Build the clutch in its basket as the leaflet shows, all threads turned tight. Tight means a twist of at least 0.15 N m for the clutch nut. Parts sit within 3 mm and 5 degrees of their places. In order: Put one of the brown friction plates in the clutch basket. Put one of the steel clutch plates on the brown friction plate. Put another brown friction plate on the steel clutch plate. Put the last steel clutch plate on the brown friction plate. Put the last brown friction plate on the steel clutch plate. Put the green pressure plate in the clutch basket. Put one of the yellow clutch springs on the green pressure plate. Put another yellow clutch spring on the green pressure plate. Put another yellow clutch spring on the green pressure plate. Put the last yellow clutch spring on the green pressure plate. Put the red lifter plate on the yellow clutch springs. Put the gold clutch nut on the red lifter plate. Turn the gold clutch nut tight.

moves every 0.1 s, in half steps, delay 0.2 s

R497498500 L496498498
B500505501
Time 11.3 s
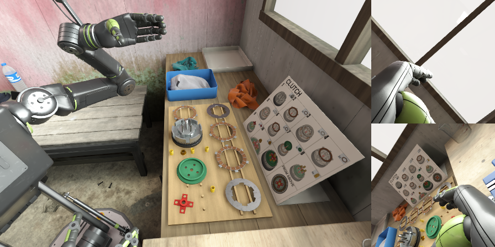C543 R455598281516511598595523481096t515488623i521606624m504606625r487607622l472604602e374642215 L472535366571498430430513429096t515512623i521394624m504394625r487393622l472396602e427602423

B498516504
R500498503 B496529507
B495539510
B496543511
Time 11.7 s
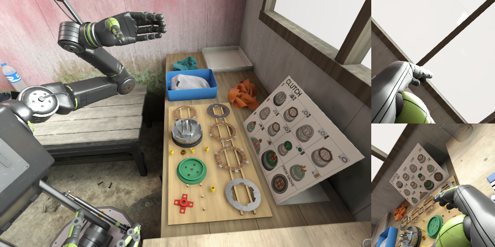C543 R457598287515511598596523482096t515488623i521606624m504606625r487607622l472604602e377642222 L472534371572498431431514429096t515512623i521394624m504394625r487393622l472396602e427602431

L501500507 B496539510
B497528506
B498513503
hold
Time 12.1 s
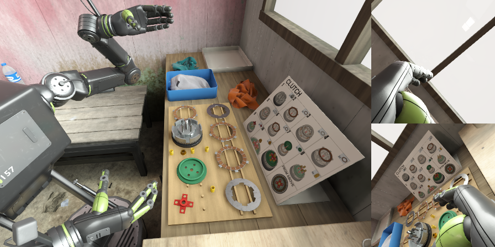C543 R463598311512512599596523485096t515488623i521606624m504606625r487607622l472604602e384642239 L476535396574497433433512427096t515512623i521394624m504394625r487393622l472396602e428602449

hold
hold
hold
hold
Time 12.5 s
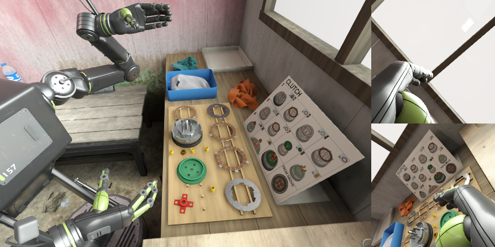C543 R462598307513511599596523485096t515488623i521606624m504606625r487607622l472604602e383642239 L474534392574498433433514427096t515512623i521394624m504394625r487393622l472396602e428602450

hold
hold
hold
hold
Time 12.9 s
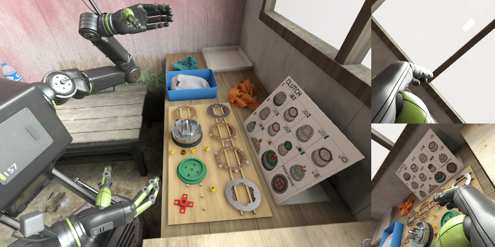C543 R462598309512512599596523485096t515488623i521606624m504606625r487607622l472604602e384642239 L475535394574498433433513427096t515512623i521394624m504394625r487393622l472396602e428602449

hold
hold
L501500494504500502500
L504502486510502502500
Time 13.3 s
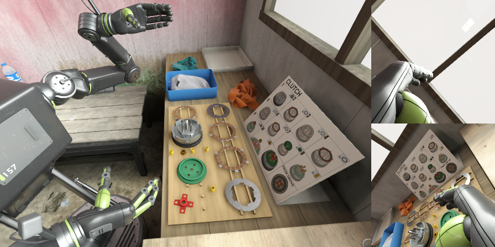C543 R462598309512511599596523485096t515488623i521606624m504606625r487607622l472604602e384642239 L475535394574498433433513427096t515512623i521394624m504394625r487393622l472396602e428602449

L508506481515504503500e500494503
L512510477521504504500e502486499
L515512475525504505500e500478503
L519518472530504509500e499478508
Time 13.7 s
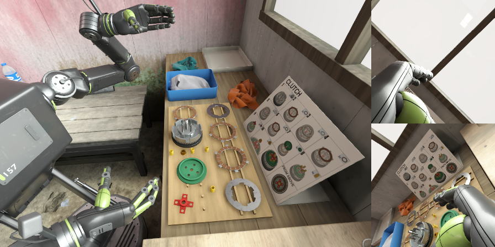C543 R462598308512511599596523485096t515488623i521606624m504606625r487607622l472604602e384642239 L478537390572510431431521431096t515512623i521394624m504394625r487393622l472396602e427600450

L521524472534504511500e498476510
L524530475537504511500e493470508
L526536479540504511500e489470512
L527542483541506513500e486470511
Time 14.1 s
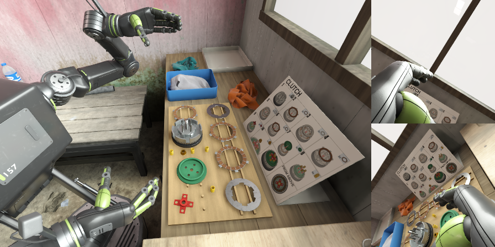C543 R462598308512511599596523485096t515488623i521606624m504606625r487607622l472604602e384642239 L484545385568534435427532440096t515512623i521394624m504394625r487393622l472396602e427594452

L529548492544504516500e484470515
L530554502545504518500e480464514
L529560513544504519500e475468517
L527566524544502519500e470472517
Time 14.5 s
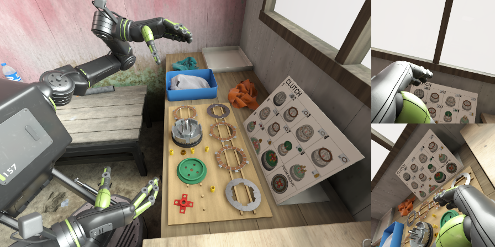C543 R462598308512511599596523485096t515488623i521606624m504606625r487607622l472604602e384642239 L490556384561558446421540453096t515512623i521394624m504394625r487393622l472396602e423587455

L526568535542502520500e467474516
L522572546539502523500e461474516
L517574556535502524500e460476517
L512574565532502523500e457478517
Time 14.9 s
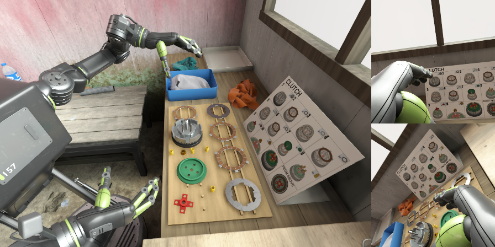C543 R462598308512511599596523485096t515488623i521606624m504606625r487607622l472604602e383642239 L495573393549581467414539468096t515512623i521394624m504394625r487393622l472396602e416581458

L504572572529500523500e459488516
L496570575525500524500e462494513
L492574576520500525500e462496510
L488572574517500525500e462500510
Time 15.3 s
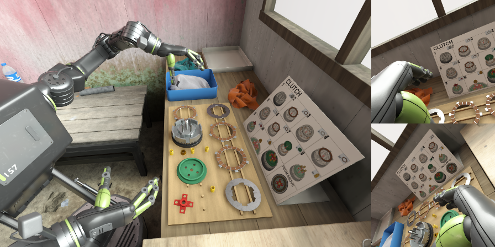C543 R462598309512511599596523485096t515488623i521606624m504606625r487607622l472604602e384642239 L496590409532594486407528477096t515512623i521394624m504394625r487393622l472396602e406578461

L483570571515500521500e464506509
L478564564511502520500e462504507
L475558559509502518500e468504505
L475554551508500517500e473506504
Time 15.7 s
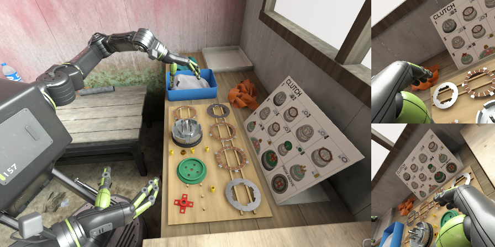C543 R462598309512511599596523485096t515488623i521606624m504606625r487607622l472604602e384642239 L492608427514599497403513480096t515512623i521394624m504394625r487393622l472396602e398578463

L476546543504500515500e478504502
L478538536503500513500e481506502
L483530527502500509500e486506501
L487522519502500506500e488506502
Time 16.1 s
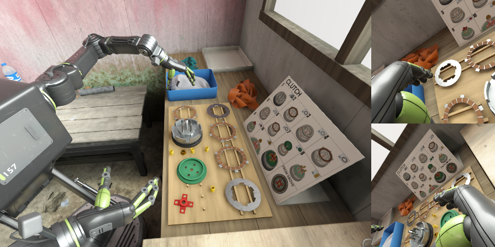C543 R462598309512511599596523485096t515488623i521606624m504606625r487607622l472604602e384642239 L487617436504600500402504481096t515512623i521394624m504394625r487393622l472396602e392579464

L490512510
L495504504
L497500500
hold
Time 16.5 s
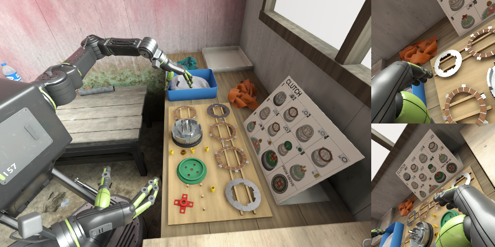C543 R462598309512511599596523485096t515488623i521606624m504606625r487607622l472604602e383642239 L485621439502600500402502481096t515512623i521394624m504394625r487393622l472396602e390580464

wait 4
L497496497
hold
L497496497
hold
hold
hold
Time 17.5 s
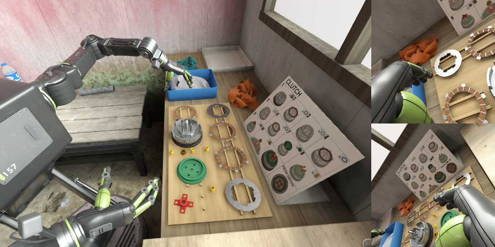C543 R462598309512511599596523485096t515488623i521606624m504606625r487607622l472604602e383642239 L485620439501600500402502481096t515512623i521394624m504394625r487393622l472396602e390580464

Lt500504499i500495498m500498499
Lt498512494i500491495m500491495r500495497l500498498
Lt501519489i500480487m500483489r500487492l499491494
Lt502519487i500480485m500481487r500483489l499487490
Lt500514488m500488490r500482487l497481483
Lt502507493i500492492m500491492r500489491l498486486
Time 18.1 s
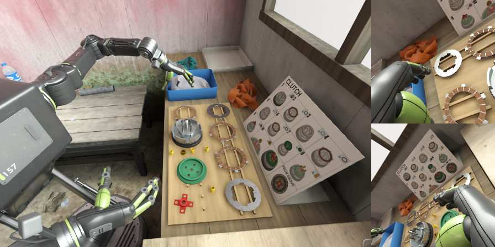C543 R462598309512511599596523485096t515488623i521606624m504606625r487607622l472604602e383642239 L485620439502600500402502481096t515529614i521378615m504379616r487382615l471389598e390580464

Lt499503497i500497497r500493494
Lt499501499r500497497l500497496
L499502498t499496504i500506505m500504504r500505504l502505505
L501518502m500509508r500505504
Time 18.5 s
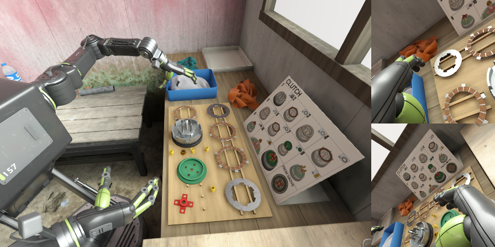C543 R462598309512511599596523485096t515488623i521606624m504606625r487607622l472604602e383642239 L485620439502600500402502481096t515536607i521370607m504370608r487370605l470376584e390580464

L507540505t500496504i500506505m500505504r500505504l502505506
L513560507t500496503i500506504m500505504r500504504
L519576508500502500500i500504503m500503502r500504504
L519578508t500496502
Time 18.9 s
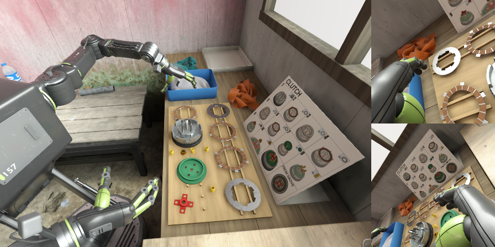C543 R462598309512511599596523485096t515488623i521606624m504606625r487607622l472604602e383642239 L487629440501600500402501481096t515532612i521377613m504377614r487376610l472383592e391580464

L513572507t500496502i500501501r500502501
L507558505t500498501i500501501
L503540500t500492504i500505502m500503501
L499520498t499500500i500502501m500501500
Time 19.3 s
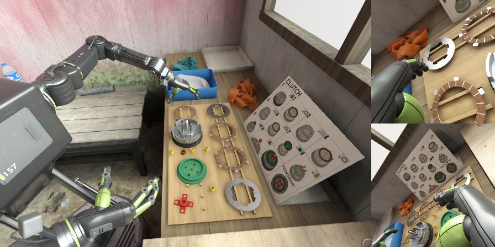C543 R462598309512512599596523485096t515488623i521606624m504606625r487607622l472604602e383642239 L490646442501600500402501481096t515527614i521380615m504380616r487379613l472383592e396580464

Lt500493503i500505502m500503501
Lt500503499i500497499m500498500
hold
hold
L499500498
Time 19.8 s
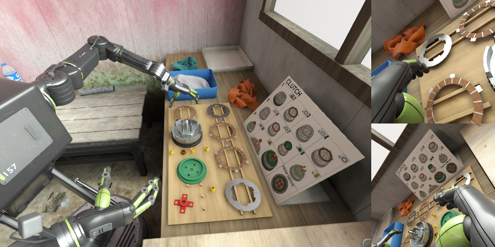C543 R462598308512511599596523485096t515488623i521606624m504606625r487607622l472604602e383642239 L490648442501600500402501481096t515523616i521383617m504381617r487379613l472383592e397580464

L502514496
L504532492
L502540490
L502540490498500501500
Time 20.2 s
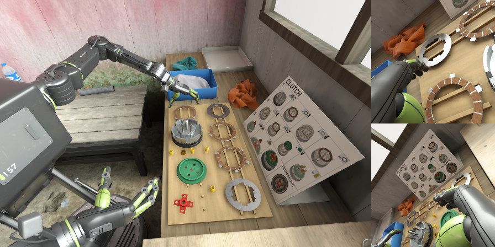C543 R462598309512511599596523485096t515488623i521606624m504606625r487607622l472604602e383642239 L491651441501600500402501481096t515526615i521380616m504380617r487379613l472382592e399580463

L502534493
L500528497
L499522498
L497514500
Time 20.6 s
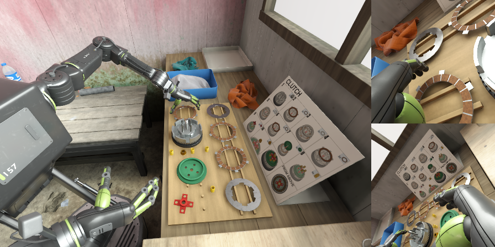C543 R462598309512511599596523485096t515488623i521606624m504606625r487607622l472604602e383642239 L492660440501600499402500481096t515526615i521380616m504380617r487379613l472382592e403581463

hold
L499500498
hold
hold
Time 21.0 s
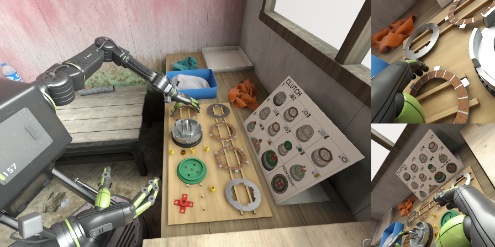C543 R462598309512511599596523485096t515488623i521606624m504606625r487607622l472604602e383642239 L492663440501600499402501481096t515526615i521380616m504380617r487379613l472382592e404581462

Lt500498502i500505504m500506504r500505503l500505505
Lt500495503l500509507
Li500506504r500504503l500504504
Li500506503m500505503r500504503l500505503
Lt500498501
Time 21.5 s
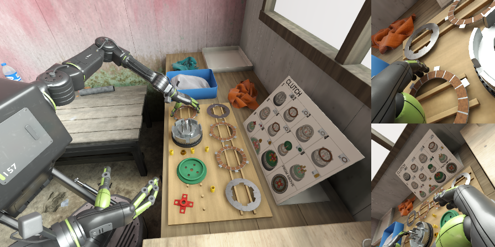C543 R462598309512511599596523485096t515488623i521606624m504606625r487607622l472604602e383642239 L492663440501600499402501481096t515524617i521384619m504385620r488383615l472389597e404581462

Lt500499500m500501500r500508505l500506504
Lt500497500i500503501l500503503
Lt500494501i500504501m500500499
Lm500501500r500501501
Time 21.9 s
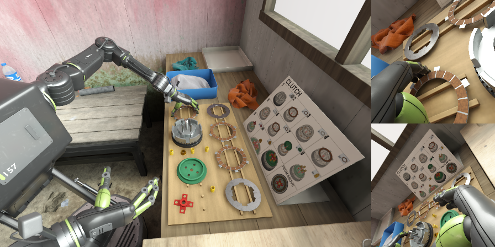C543 R462598308512511599596523485096t515488623i521606624m504606625r487607622l472604602e383642239 L492663440501600499402501481096t515522618i521388621m504387622r488389619l472393600e404581462

Lt499494503i500506503m500505502r500502500l500502502
Lr500503501
L499502498i500507503
L497508500m501504501r500501500
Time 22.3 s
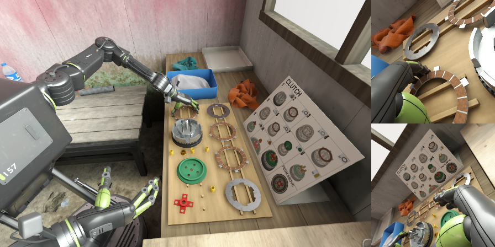C543 R462598309512511599596523485096t515488623i521606624m504606625r487607622l472604602e383642239 L492663440501600499402501481096t516520618i521388621m504387621r488391621l472396602e404581462

L496508498501502502500
hold
hold
Lt498496501r500501500
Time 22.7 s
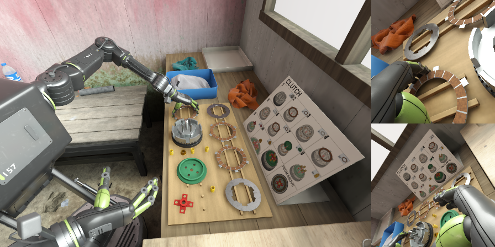C543 R462598308512511599596523485096t515488623i521606624m504606625r487607622l472604602e384642239 L492663440501600500402501482096t516519619i521388621m503387622r488391620l472398603e404581462

hold
Lt498497501i500504502m501502501l498499500
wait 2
Ll499499499
hold
Lt499497501i500504502l499498499
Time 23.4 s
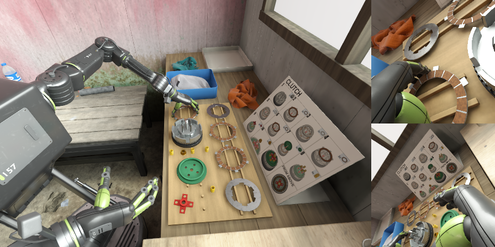C543 R462598309512511599596523485096t515488623i521606624m504606625r487607622l472604602e384642239 L492663440501600500402501482096t516520619i521387621m503387622r488390620l470397603e404581462

Ll499497498
hold
hold
L499500498
L499492498
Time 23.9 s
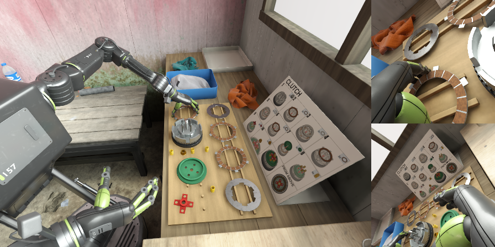C543 R462598309512511599596523485096t515488623i521606624m504606625r487607622l472604602e384642239 L492663440501600500402501482096t516520619i522386621m503387622r488390620l470396603e404581462

L499484498l500499499
L499476498500500500500
Le493504503
L496492498l500499499
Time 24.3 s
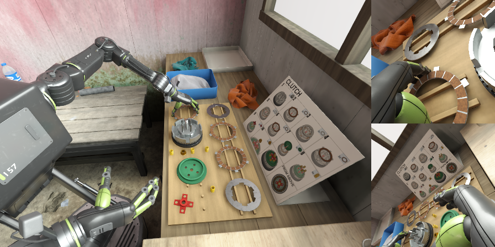C543 R462598309512512599596523485096t515488623i521606624m504606625r487607622l472604602e384642239 L492661440500600500402500482096t516520619i522387621m504387622r488390620l470398604e403581463

hold
hold
L500496500
hold
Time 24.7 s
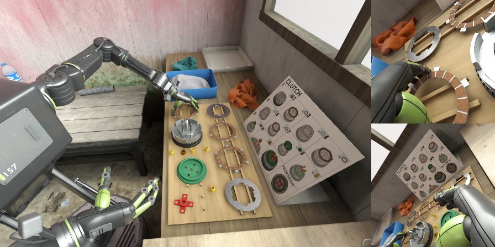C543 R462598308512511599596523485096t515488623i521606624m504606625r487607622l472604602e384642239 L492660440500600500402500482096t516520619i522387621m504387622r488390620l471400605e402582463

L499490498
L499478498
L499462498
L497448497500502500500
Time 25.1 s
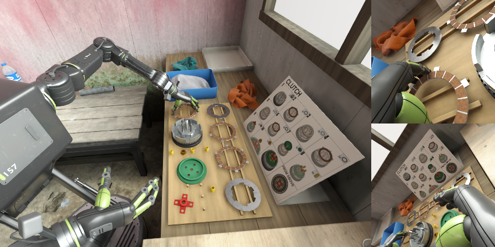C543 R462598309512511599596523485096t515488623i521606624m504606625r487607622l472604602e384642239 L492658440500600500402500482096t516520619i522387621m504387622r488390620l471400605e401581463

L497438487499504498500
L500432472499504498500
L502432455499504498500
L502436439497504500500
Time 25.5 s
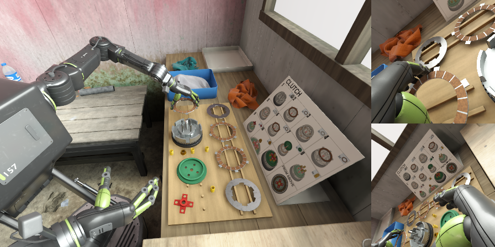C543 R462598309512511599596523485096t515488623i521606624m504606625r487607622l472604602e384642239 L492646437501600499401501484096t516520619i522387621m504387622r488390620l471400605e398580463

L503444428497506500500
L505454421500506500500
L506470418500504500500
L505488414497504500500
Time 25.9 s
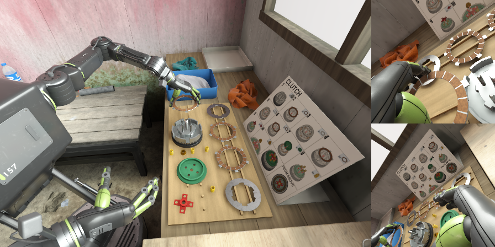C543 R462598308512511599596523485096t515488623i521606624m504606625r487607622l472604602e384642239 L493634422502600498401501488096t516520619i522387621m504387622r488390620l471400605e404581462

L504500419497506500500
L503504428499506498500
L502506442
L500510462499502498500
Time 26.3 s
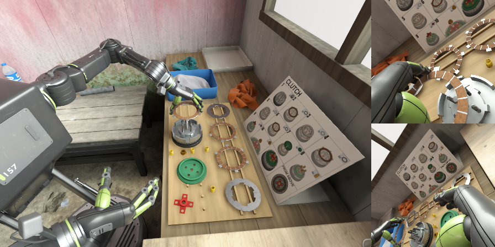C543 R462598308512511599596523485096t515488623i521606624m504606625r487607622l472604602e384642239 L494633405502600497400502492096t516520619i522387621m504387622r488390620l471400605e414583459

L498510478
hold
hold
hold
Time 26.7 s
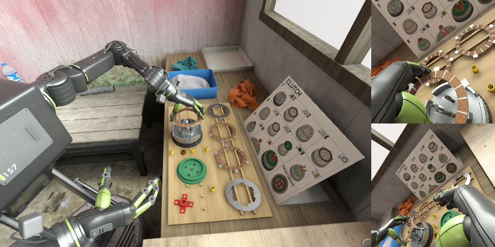C543 R462598309512511599596523485096t515488623i521606624m504606625r487607622l472604602e384642239 L495635399502600496400502493096t516520619i522387621m504387622r488390620l471400605e418584457

hold
L494510499501502502500
L493524501
L494534502498502501500
L496538501
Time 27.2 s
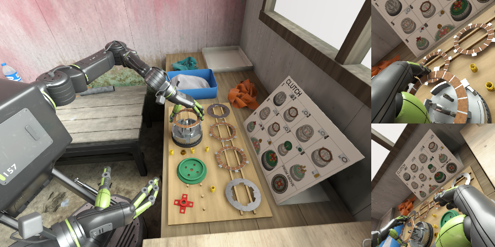C543 R462598308512511599596523485096t515488623i521606624m504606625r487607622l472604602e384642239 L494638400501600497400501493096t516520619i522387621m504387622r488390620l471400605e418584458

L497534500
L497528497502500499500
L497522497
L497514500
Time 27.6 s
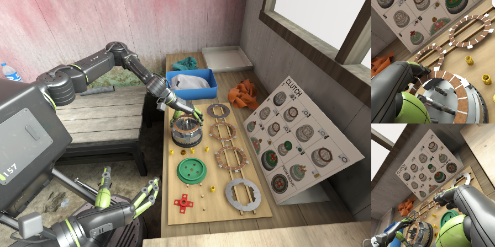C543 R462598309512511599596523485096t515488623i521606624m504606625r487607622l472604602e384642239 L494647400501600496400501494096t516520619i522387621m504387622r488390620l471400604e418585457

L497506500
hold
hold
hold
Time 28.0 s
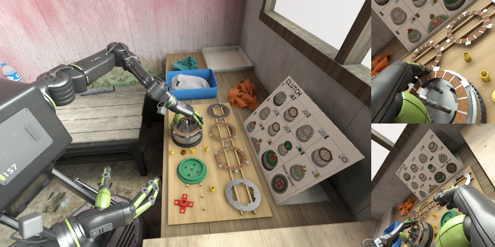C543 R462598308512511599596523485096t515488623i521606624m504606625r487607622l472604602e384642239 L494649400501600496400501494096t516520619i522387621m504387622r488390620l471399604e419585457

Lt500499501i500502501m500501501r500501500l500499500
Lt500499500i500501500m500500501r500500501l500501500
Lt500502498i500498498m500498498r500498499l500498499
Lt502504497i500496497m500496496r500495497l500497498
Lt504508495i500490493m500493494r500493495l500490494
Lt497504497i499493495m500495496r500492495l501487490
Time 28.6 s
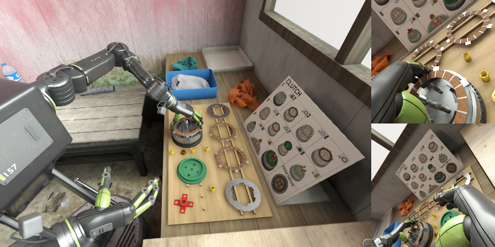C543 R462598308512511599596523485096t515488623i521606624m504606625r487607622l472604602e384642239 L494649400501600496400501494096t516522618i522385619m504385621r488389619l471397603e419585457

Lt497501499i499497498
Li499502500r500497498l501493494
L497490500i500502501m500501500l500496497
L497474500i500502501l499496497
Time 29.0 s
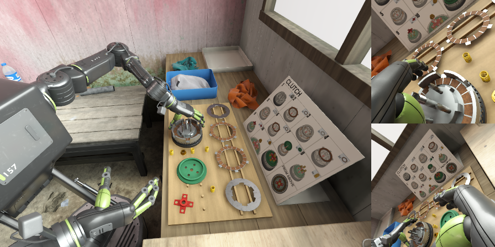C543 R462598308512511599596523485096t515488623i521606624m504606625r487607622l472604602e384642239 L494649400501600496400501494096t515525615i521379615m504380617r488381614l472387596e419585457

L499456498l499497497
L499442498
L499438498
L499444498
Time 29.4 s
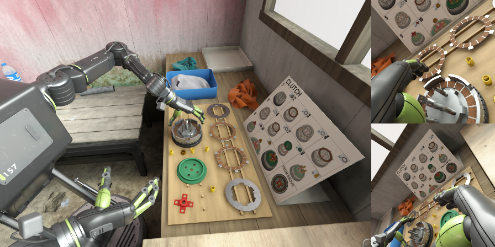C543 R462598308512511599596523485096t515488623i521606624m504606625r487607622l472604602e384642239 L494640400502600496400501494096t515525616i521381616m504381617r488380614l472386595e418584458

L496460498
L496480498
hold
hold
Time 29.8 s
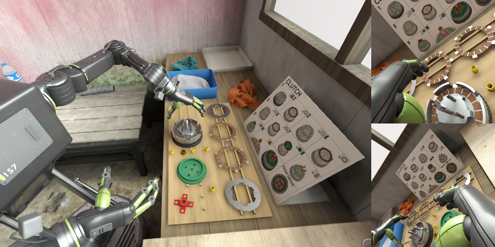C543 R462598308512511599596523485096t515488623i521606624m504606625r487607622l472604602e384642239 L494632400502600496400501494096t515525616i521381616m504381617r488380614l472387595e417584458

hold
L504484505t500501499i500499499m500499500r500499499l499496497
L511472514500498500500
L531480532500494500500
L549498551501490502500l500498498
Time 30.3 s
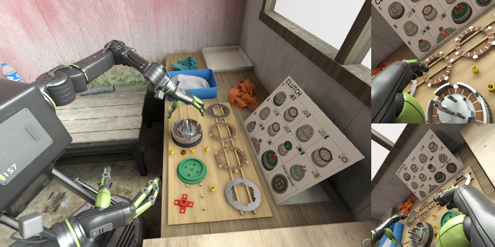C543 R462598308512511599596523485096t515488623i521606624m504606625r487607622l472604602e384642239 L495629401501600496400501494096t515526615i521381616m504380617r488380613l472385594e417583458

L559510560503490500500
L560518562503490500500
L559524563502488499500
Re499500498 L558528561502488499500e522500490
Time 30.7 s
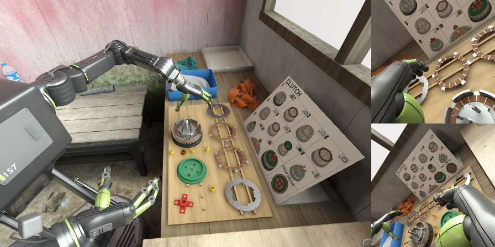C543 R462598309512512599596523485096t515488623i521606624m504606625r487607622l472604602e384642239 L506631412501600497401500487096t515526615i521380615m504380617r488379613l472384593e420584456

L556534560503488500500
L558536559503488497500
L555544558504488499500
L554542557503490500500
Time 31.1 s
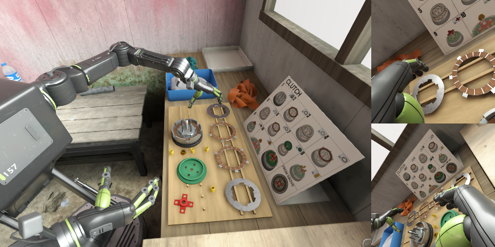C543 R462598308512511599596523485096t515488623i521606624m504606625r487607622l472604602e384642239 L520638426500600498402500478096t515526615i521380615m504380617r488379613l472384594e427585453

L548538553502490499500
L543532547503490497500
L535524536503492497500
L524516527502494499500
